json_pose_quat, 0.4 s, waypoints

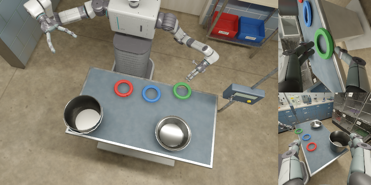R 549 -284 488, 46 79 -41, 87 -49 4, 126, tips 0 -75 146, 12 74 147, -12 74 147. L 348 513 60, 67 -50 -56, -45 33 -83, 54, tips 0 36 146, 12 -35 147, -12 -35 147. Camera 1160 231 1445, -40 -4 -91, -22 97 5
{"right": {"position": [0.549, -0.284, 0.488], "rotation": [0.260, -0.719, -0.431, -0.479], "gripper": 0.126, "thumb": [0.000, -0.075, 0.146], "index": [0.012, 0.074, 0.147], "middle": [-0.012, 0.074, 0.147]}, "left": {"position": [0.348, 0.513, 0.060], "rotation": [0.211, -0.398, 0.787, -0.422], "gripper": 0.054, "thumb": [0.000, 0.036, 0.146], "index": [0.012, -0.035, 0.147], "middle": [-0.012, -0.035, 0.147]}}

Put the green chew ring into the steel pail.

{"left": {"position": [0.349, 0.517, 0.029], "rotation": [0.264, -0.364, 0.724, -0.523], "gripper": 0.055, "thumb": [0.000, 0.035, 0.146], "index": [0.012, -0.033, 0.147], "middle": [-0.012, -0.033, 0.147]}}
